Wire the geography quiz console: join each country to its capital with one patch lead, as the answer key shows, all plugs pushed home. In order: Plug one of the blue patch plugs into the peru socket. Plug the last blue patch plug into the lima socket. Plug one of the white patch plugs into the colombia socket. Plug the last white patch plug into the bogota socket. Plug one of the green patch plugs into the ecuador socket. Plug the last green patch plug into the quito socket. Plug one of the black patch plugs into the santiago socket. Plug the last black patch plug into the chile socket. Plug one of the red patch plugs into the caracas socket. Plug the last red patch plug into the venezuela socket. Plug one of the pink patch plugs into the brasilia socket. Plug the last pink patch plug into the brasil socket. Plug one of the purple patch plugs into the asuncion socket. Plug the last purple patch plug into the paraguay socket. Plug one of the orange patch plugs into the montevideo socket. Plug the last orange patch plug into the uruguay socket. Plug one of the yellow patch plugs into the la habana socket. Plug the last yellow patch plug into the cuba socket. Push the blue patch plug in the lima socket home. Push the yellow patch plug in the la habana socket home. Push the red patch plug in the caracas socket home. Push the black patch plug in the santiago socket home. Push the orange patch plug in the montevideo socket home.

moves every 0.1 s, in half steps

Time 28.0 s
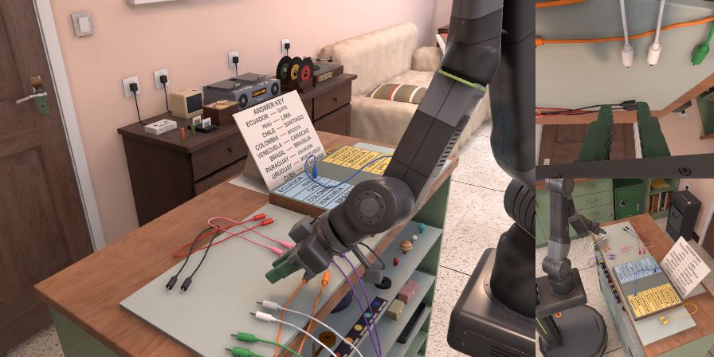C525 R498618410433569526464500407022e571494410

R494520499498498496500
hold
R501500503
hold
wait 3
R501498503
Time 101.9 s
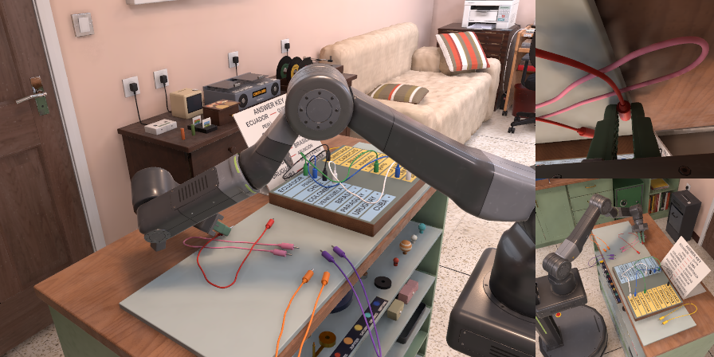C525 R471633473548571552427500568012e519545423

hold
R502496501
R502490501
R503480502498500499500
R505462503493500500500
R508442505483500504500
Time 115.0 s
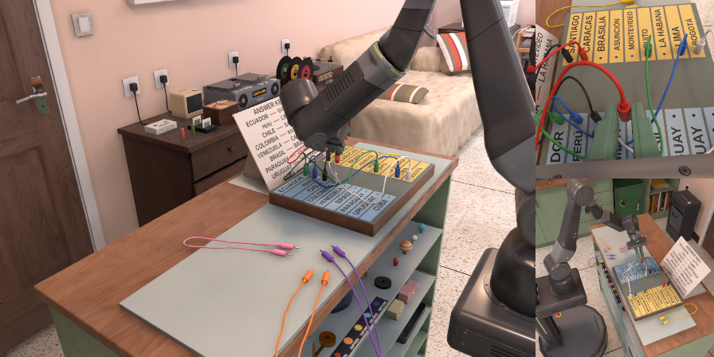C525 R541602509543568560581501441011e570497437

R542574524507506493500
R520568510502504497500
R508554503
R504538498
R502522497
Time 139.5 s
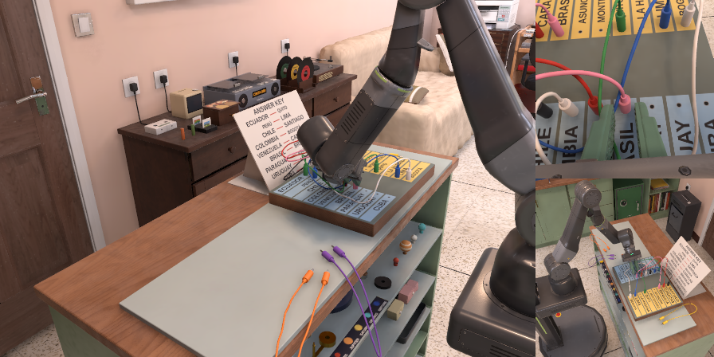C525 R549618504542570558582500442019e563502442

R485416474499466494503
R493392484501448491500
R499396487500436486500
R500420481500432477500
R496448476501434465500
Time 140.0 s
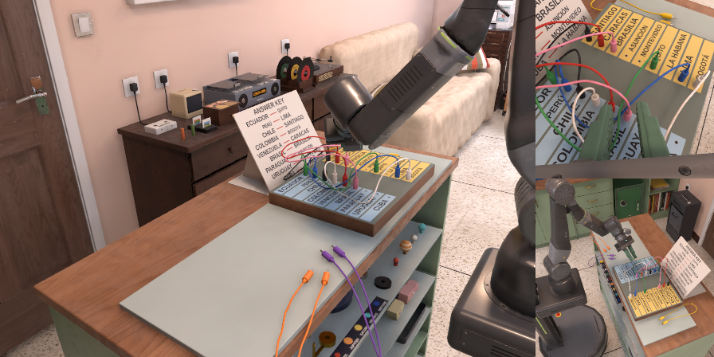C525 R547594498515566573599485493022e589488427

R496474472500438458500
R496492469500442455500
R495500466501442453500
R493504465502442452500
R494504464502444452500
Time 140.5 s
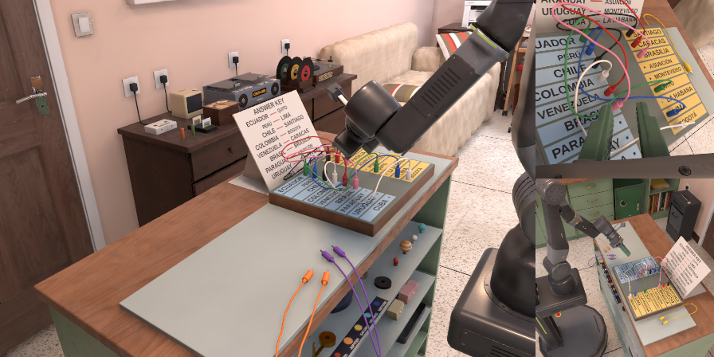C525 R545592489501562578570444544022e597486422

R493504465505444451500
R495504466506444452500
R493504465506444452500
R491504466509444451500
R491504466511444453500
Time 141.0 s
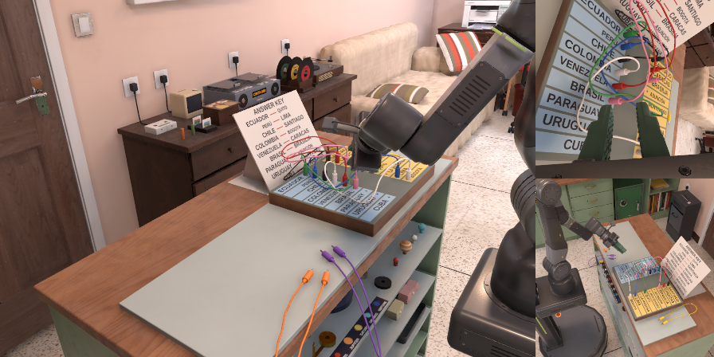C525 R543593479486559579507421561022e601485419

R491502466511444453500
R492502464512444451500
R491504466515444453500
R489504465517444454500
R487504464518444452500
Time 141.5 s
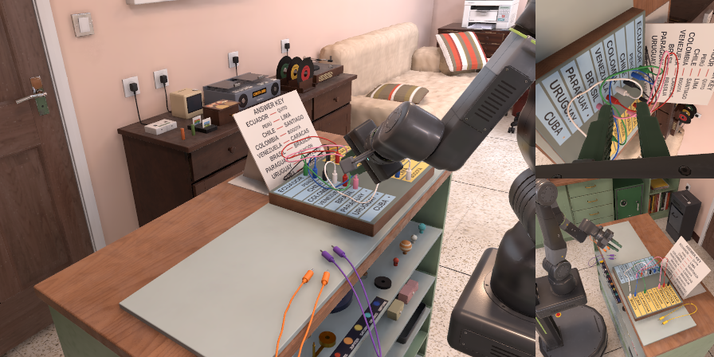C525 R540594469472558576442426535022e605485417

R488504462520444453500
R488508462521444454500
R487518461520446453500
R485532460518448452500
R486552458517450450500
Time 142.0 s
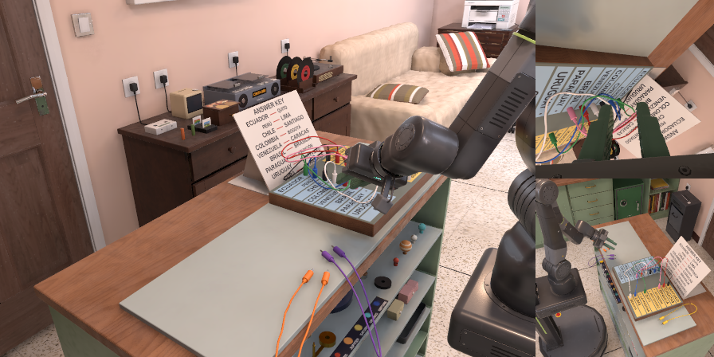C525 R536600458461561569410461483022e603485417

R486574458514454447500
R488582462509460451500
R491574469505470461500
R495556478504480472500
R497538486502486482500
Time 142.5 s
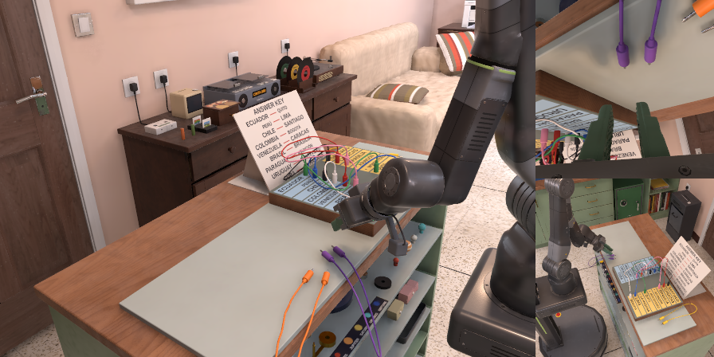C525 R533618450465569563411496455022e579491416

R500520493501492491500
hold
R501500498
hold
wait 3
R499500502
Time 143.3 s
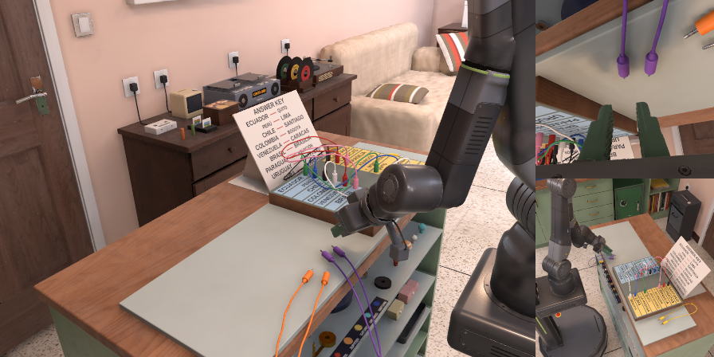C525 R533621448466570562412500452022e576492416

hold
hold
hold
R502512501
R502526501
R500540500498502499500
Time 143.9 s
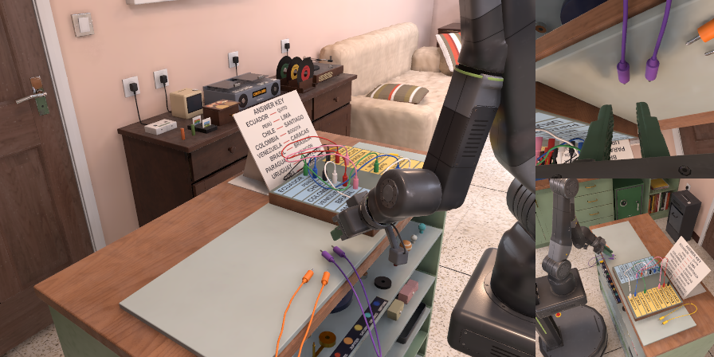C525 R533623449466570562412500452022e571494417

R500548500500504500500
R500542500
R501530498500502500478
R503516499
hold
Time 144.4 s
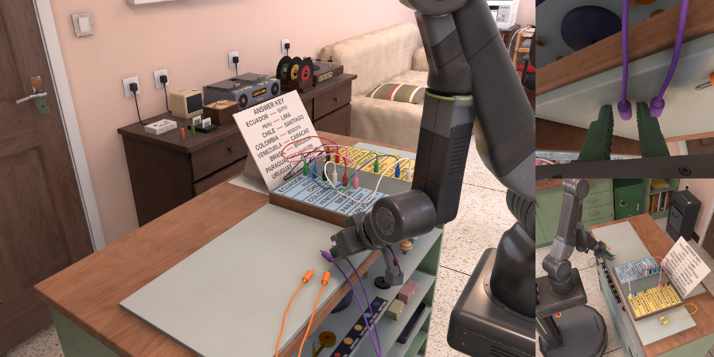C525 R533633448468570563411500454022e557502419

hold
R500498500
hold
R502498501
R502490501
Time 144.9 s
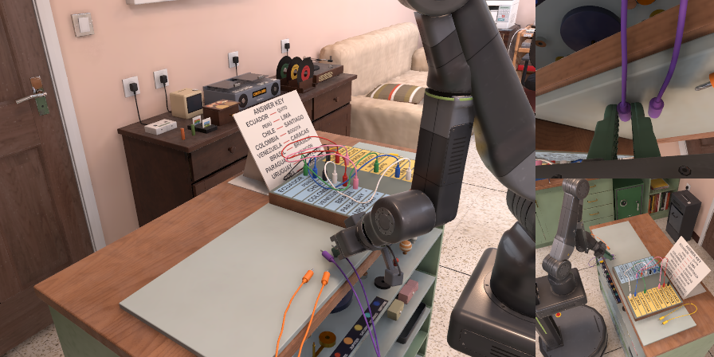C525 R533633448468571563411500454012e557502419

R502480501
R503462502506500499500
R503442507513500499500
R503418514524506496500
R502402523533514492500
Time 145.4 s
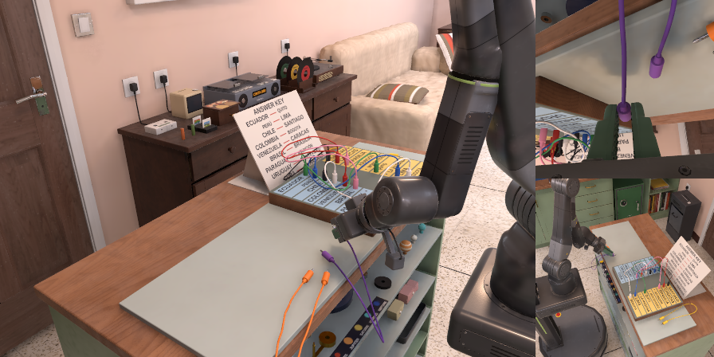C525 R533620450470565570411506456012e571494413

R499406528529526487500
R492422532515540483500
R481442535494552482500
R473456535477560483500
R472466534462560488500
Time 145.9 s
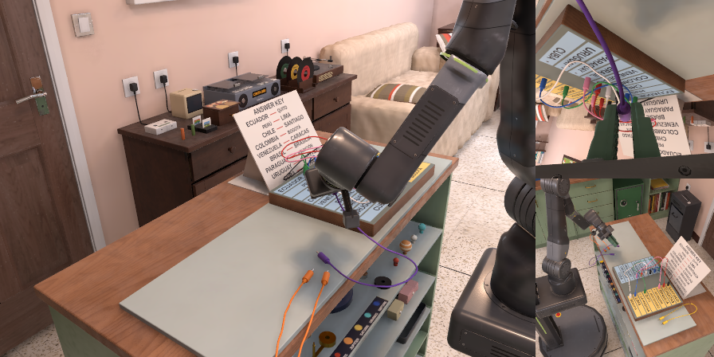C525 R529600459510564576403523493012e579491411

R472470534450554493500
R473472532442546499500
R474474531436538505500
R473474528432528511500
R475474529428520517500
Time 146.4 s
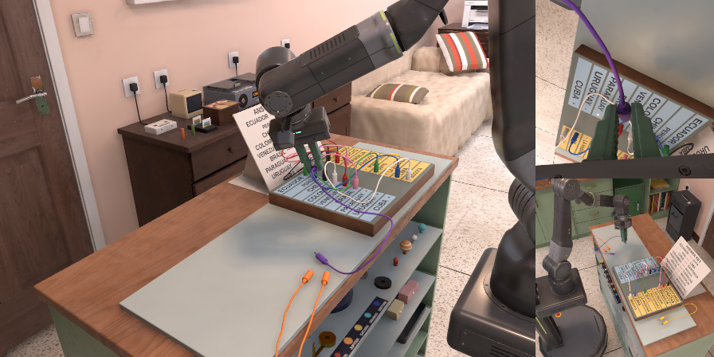C525 R521593467530593520405527518012e576492424

R482476540430516522500
R496480556435516528500
R523486580450520528500
R549494603465526523500
R563502610478530517500
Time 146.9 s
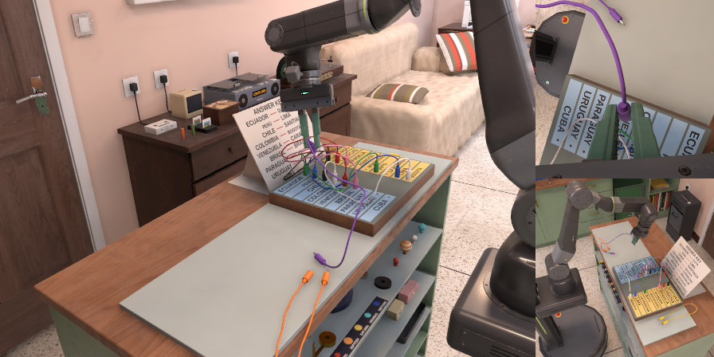C525 R524589487505594465404514524012e578495444

R568506611487530513500
R569506609490528513500
R570506610492528514500
R569514609488526516500
R569524604484524518500
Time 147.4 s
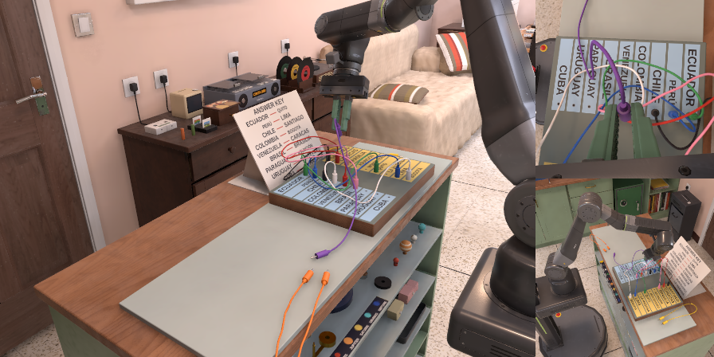C525 R543591518481587455413506548012e586501465

R567540601477522521500
R562552590474518524500
R548570567479512522500
R531580541488508516500
R514574516496504507500
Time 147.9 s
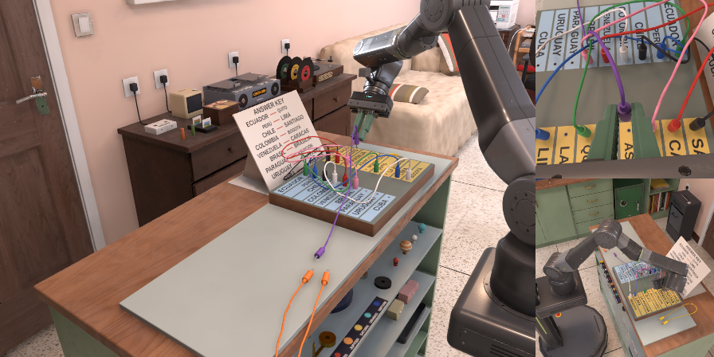C525 R557608540458571444420500560012e593519492

R503560502
R500538496
R500522496
R500510496
R499502497
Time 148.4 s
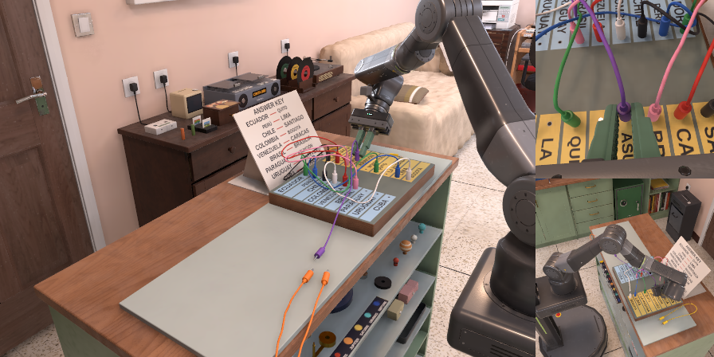C525 R558618540457571444420500561012e592524496

hold
hold
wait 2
R500498496
hold
R500496496
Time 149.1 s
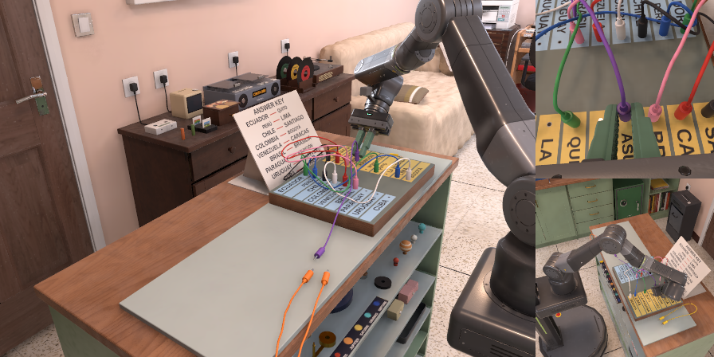C525 R558618540457571444420500561012e592524496

hold
hold
hold
R499500497
R499504497499500502500
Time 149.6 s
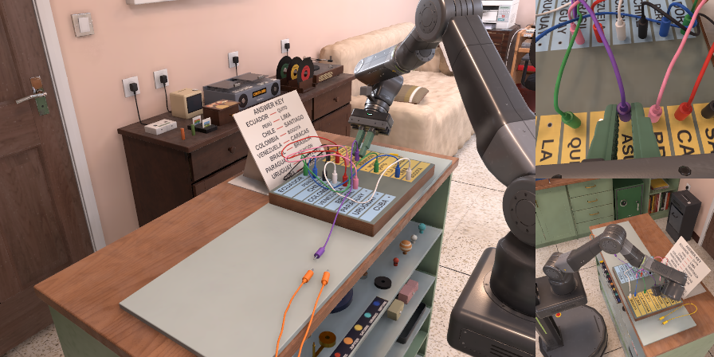C525 R558618540457571444420500561012e592524496

R499508497
R499508497
R499510497
R500514496
R500516496
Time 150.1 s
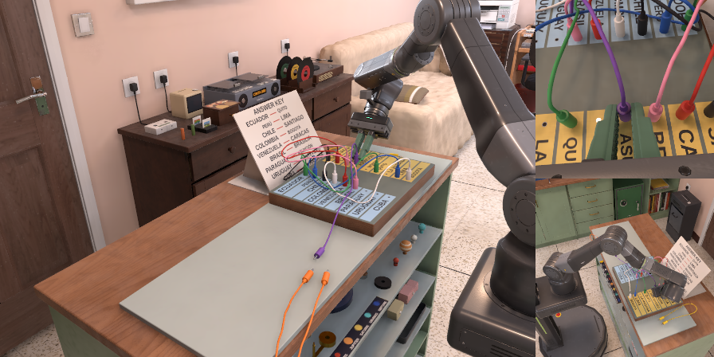C525 R558621540457570443420500561012e592525497

R500518496
R500516496
R500516496
hold
hold
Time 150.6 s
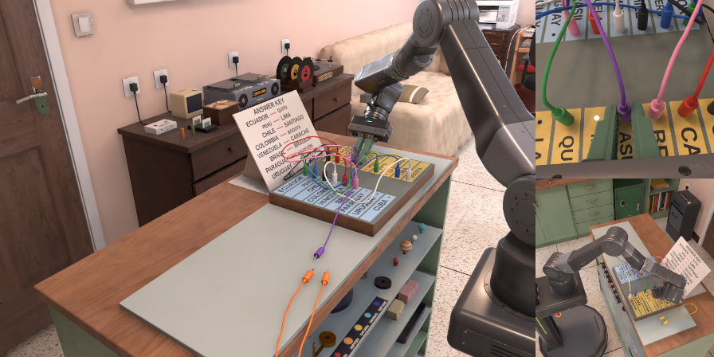C525 R558623540456570443420500561012e592527498

R499504497
R501500498
hold
hold
R499498497500500500500
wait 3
R501498498500500500510
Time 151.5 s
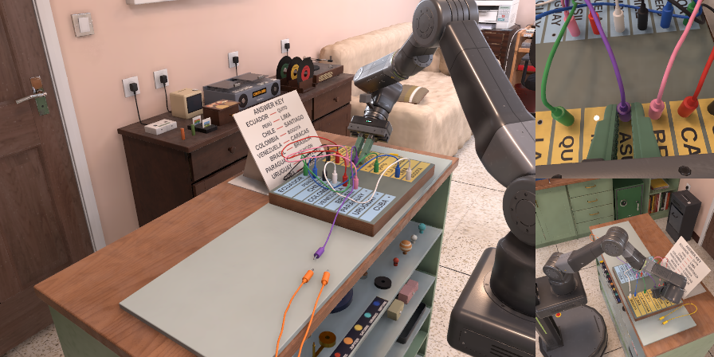C525 R557623540457570443420500561012e592527498

R501498498500500500507
hold
hold
R503496499
R509488508503500499500
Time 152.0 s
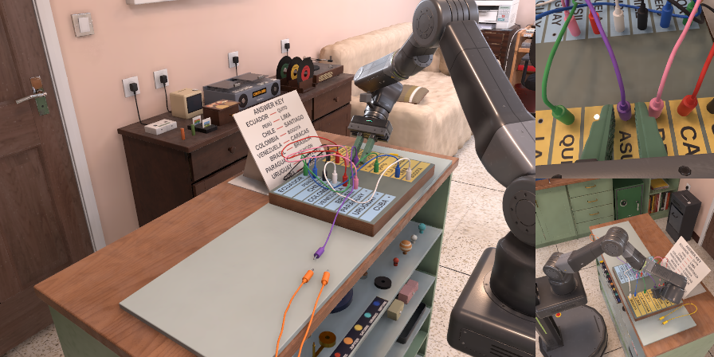C525 R558623541457570443420500561019e592527498

R515472517502504497500
R521446520501516494500
R519418519501530491500
R512392507501548487500
R500388488496562481503
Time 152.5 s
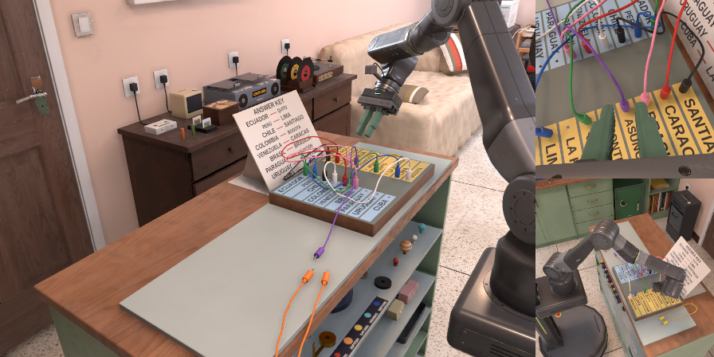C525 R562602545449575458442506581019e598516490

R489410460482568479500
R480444438471566479500
R471476418460560477500
R465496405454556476500
R463502401452556475500
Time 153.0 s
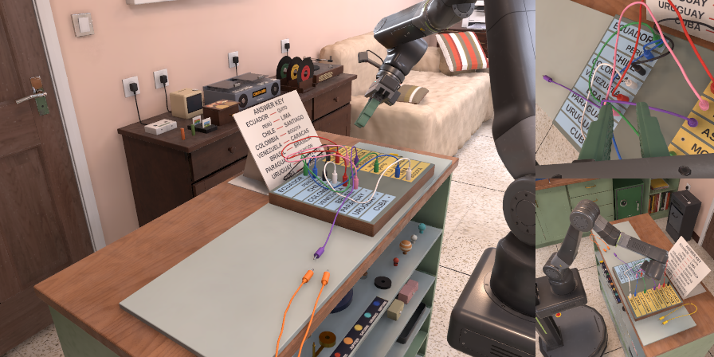C525 R554592525443574465502544590022e600499468

R464502400451554472500
R463504397451554472500
R460504395451554472500
R460504395453552470500
R460504395452550468500
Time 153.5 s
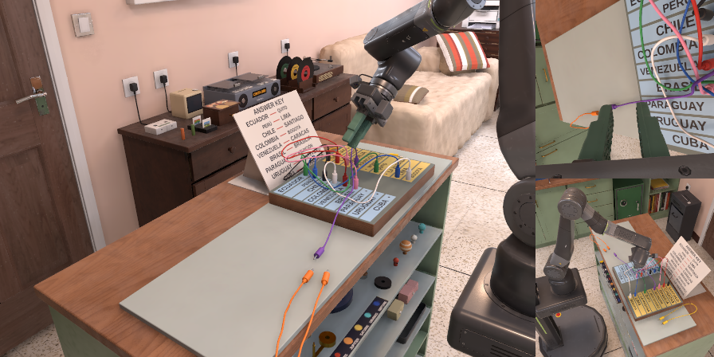C525 R543594496444573460556569547022e598492452

R459504392452550468500
R457504391453552466500
R456504390454550464500
R456510390454546464500
R457522395454546460500
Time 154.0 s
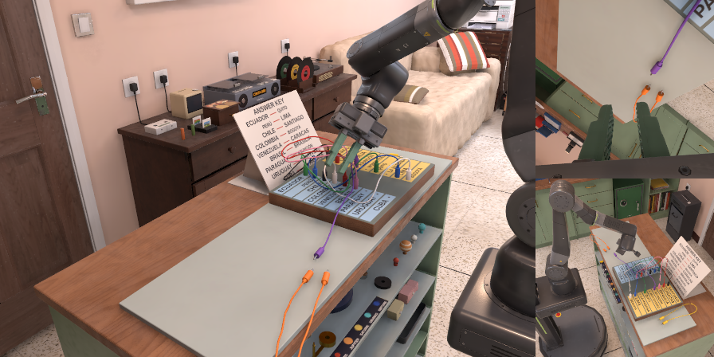C525 R530596466448572453585550483022e597488438

R461544407455540458500
R468572426458530457500
R476586447466522460500
R484580462473516467500
R491564473482510477500
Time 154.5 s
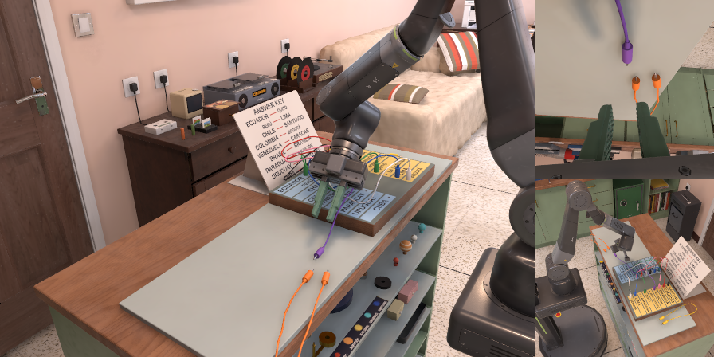C525 R523616449462571441588507452022e580494444

R495542485489506484500
R498522492494504491500
R500508496
hold
hold
hold
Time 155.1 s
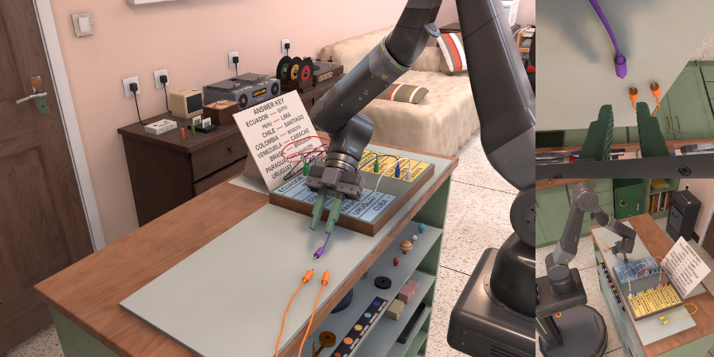C525 R522621448465570438587500450022e574498448

R501512498
R501526498
R500540500501502498500
R500548500501504498500
R499542497
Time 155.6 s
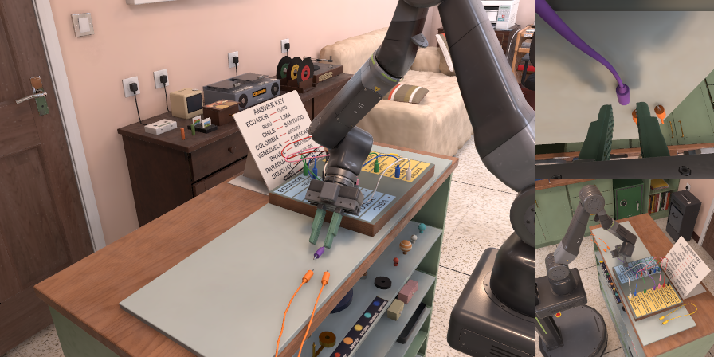C525 R522630448464571439586499449022e569502452

R501530498500502500478
R501514498
hold
hold
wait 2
R503498499
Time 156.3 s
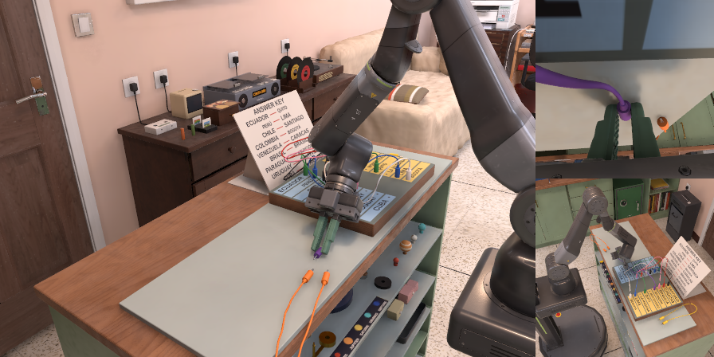C525 R522633448464571439586499448011e566505454

R503490499
R503480499502500501500
R502464504506498499500
R504444509514494497500
R511420521528490494500
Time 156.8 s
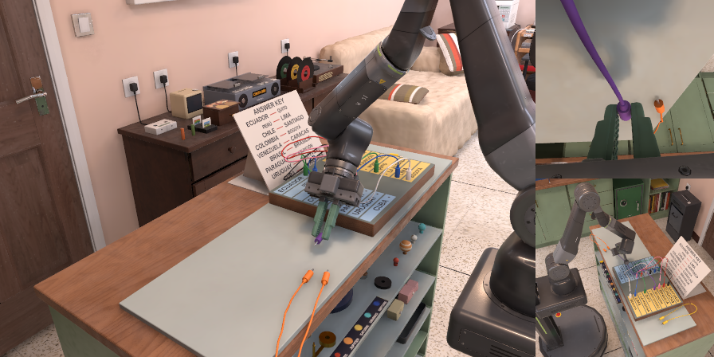C525 R523623450467576444587502451011e572499448

R516404531541488490500
R523398543554492485500
R530402554561498477500
R538428564563504471500
R544458570563510466500
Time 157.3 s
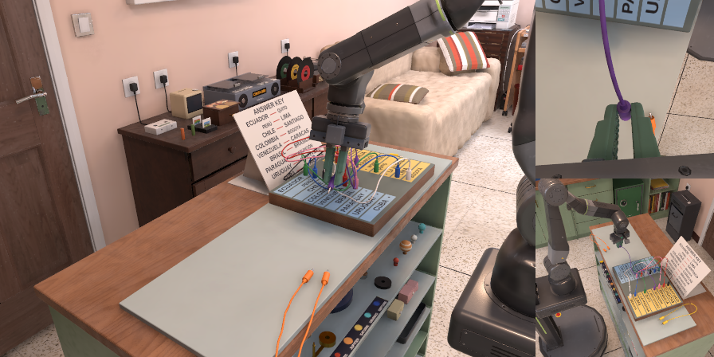C525 R531599464488599491590507456011e596486425

R549478573564514465500
R552486575565516468500
R556492580567516469500
R559498586564516469500
R564512597553518465500
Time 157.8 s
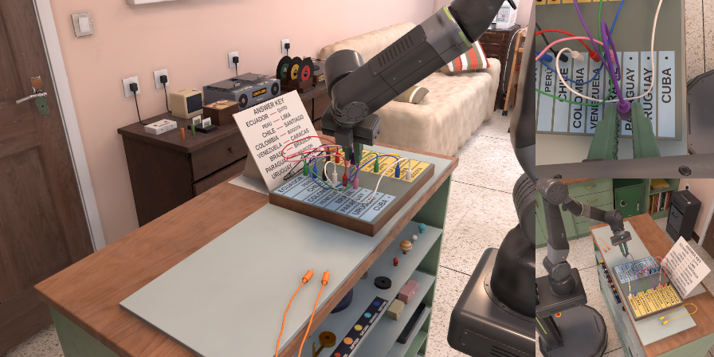C525 R547597486521586547584508447011e595486423

R567530601540518462500
R553558581525514468500
R535576553514510478500
R520574524507506488500
R508562505
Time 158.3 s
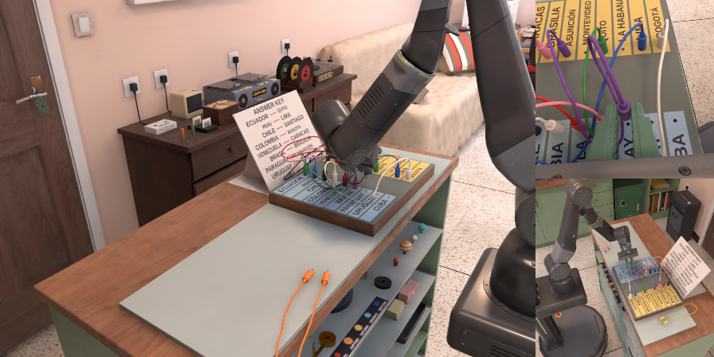C525 R556612502543570557579500439011e573496437

R504542498
R503526499
hold
R503502499
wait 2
R501500498
hold
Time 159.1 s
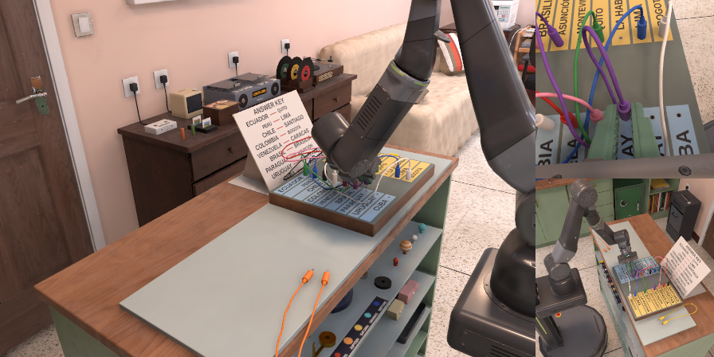C525 R557618502543570557579500439011e568499440

hold
R502500501
hold
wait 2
R501504498
R501506498
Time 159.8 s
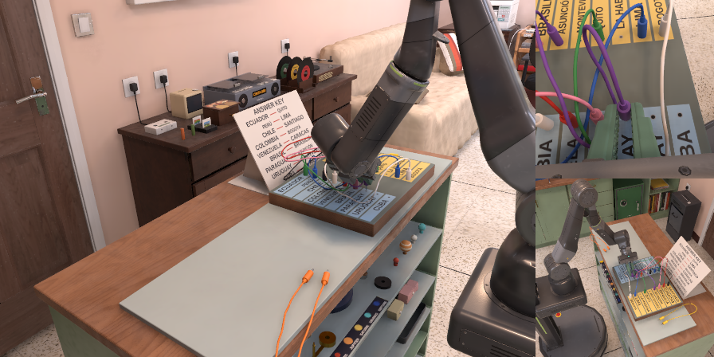C525 R557619502543570557579500439011e567499440

R503508499
R503510499
R503512499
R503514499
R503516499
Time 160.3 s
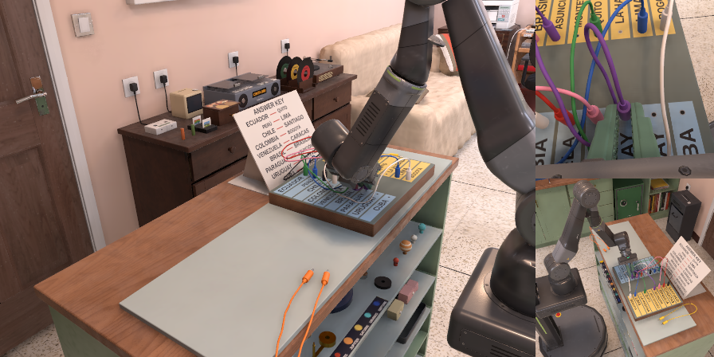C525 R557622502543570557580500439011e565501442

R503518499
R502516501
R502516501
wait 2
R503506499
R501502498
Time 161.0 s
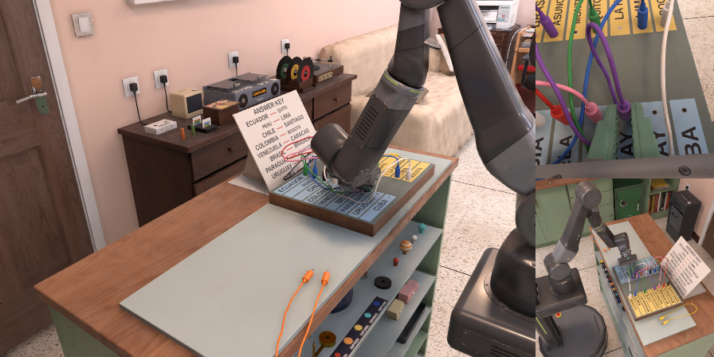C525 R557624502543570557580500439011e563502443

hold
hold
R501498498500500500500
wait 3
R501498498500500500510
R501498498500500500508
hold
hold
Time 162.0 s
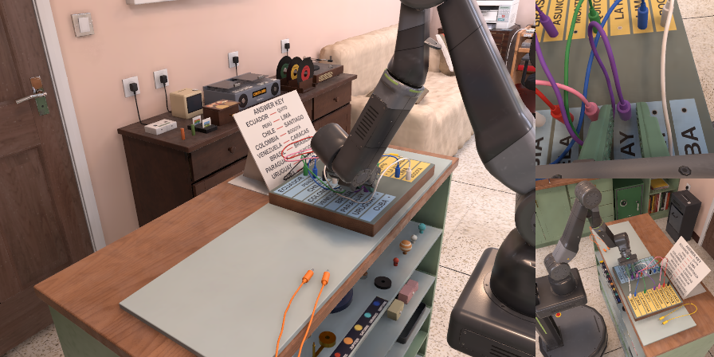C525 R557623502543570557580500439021e564502443

R499498497
R495492490
R488478481499498502500
R484454473497492501500
R485426474496482500500
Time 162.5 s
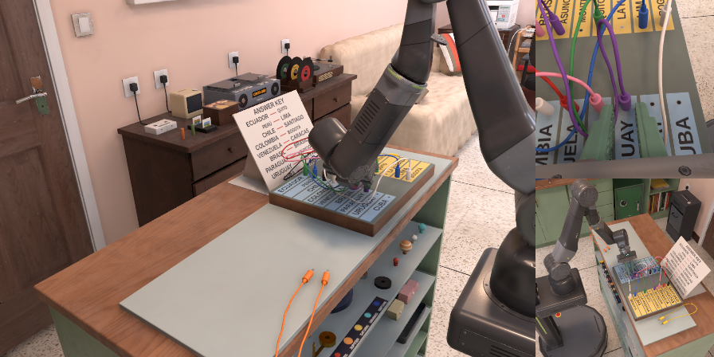C525 R554618498542570558581500442019e567499438

R490398482496468500500
R494390482493454496503
R492406471491442485500
R487436461489438472500
R483470452487440461500
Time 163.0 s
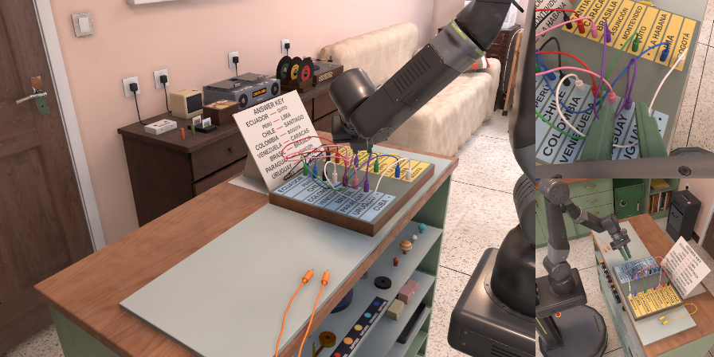C525 R551593491521572566598486484019e595486423

R482494446485442455500
R480502445485442455500
R482504446487442457500
R482506446487444457500
R480506445487444457500
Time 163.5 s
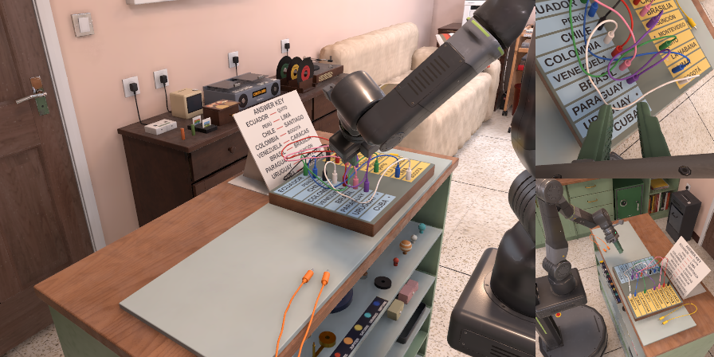C525 R545593475514574566576449540022e598486418

R480504445487442457500
R479504447487442457500
R479504447490442456500
R477504446490442456500
R477504446490442456500
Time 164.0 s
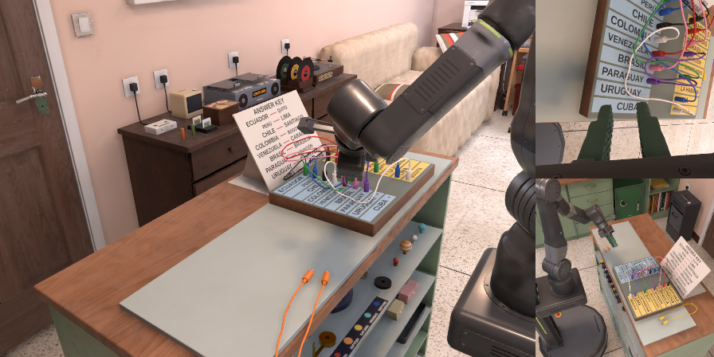C525 R539594460509576565516435574022e597486414

R477504446492442457500
R477506446492442457500
R475506446492442457500
R473506445493442455500
R476512445494442454500
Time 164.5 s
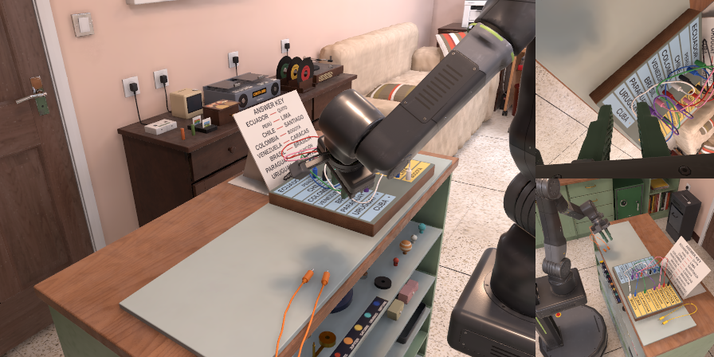C525 R532596445506577563448448568022e593487410

R476530445495446452500
R476550447496452450500
R478572453500460448500
R482582461502468452500
R486574470503476462500
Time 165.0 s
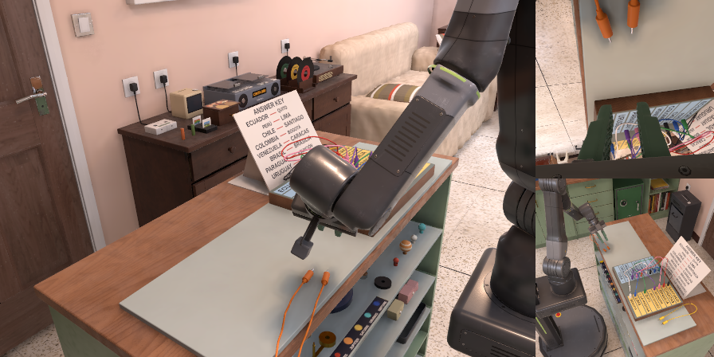C525 R525611431515574566408486537022e571495399

R491556480503484473500
R496538488501490484500
R499522494498494492500
hold
R503500499500500500500
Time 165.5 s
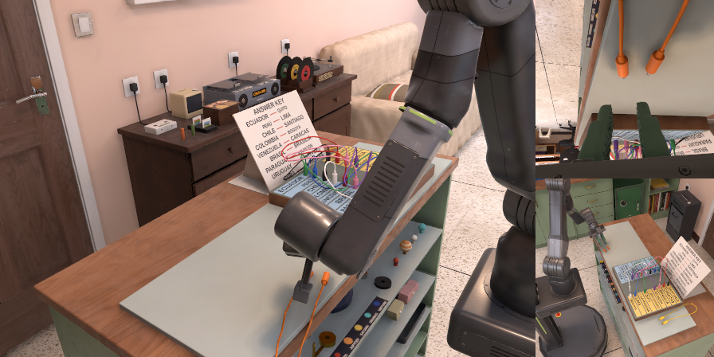C525 R523621427520571568404500528022e560502393

hold
hold
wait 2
R502498504
hold
hold
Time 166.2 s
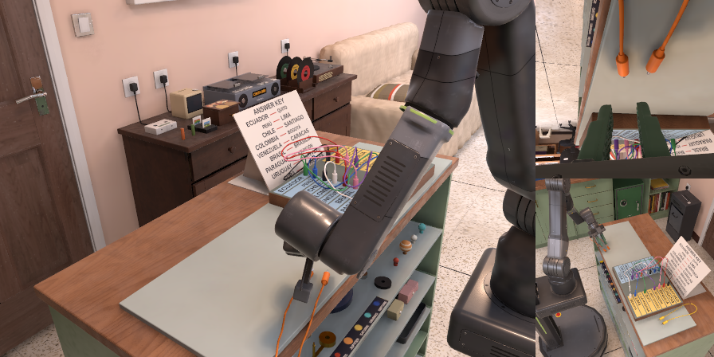C525 R524621427520571568404500529022e560502393

hold
R502512501
R500526500
R500540500
R501546498
R501542498
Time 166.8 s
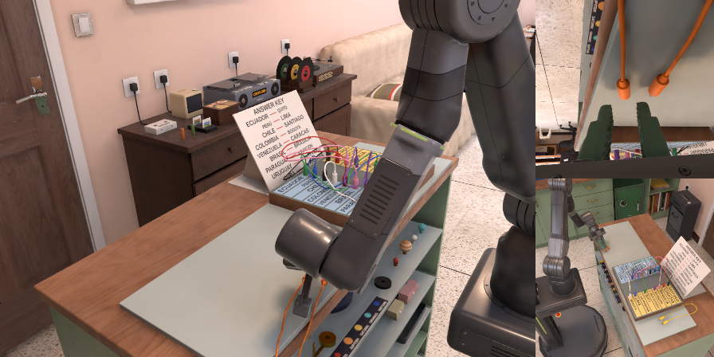C525 R523629427520570568404500529022e554507390

R502530501500500500478
R502514501
hold
hold
R502500501
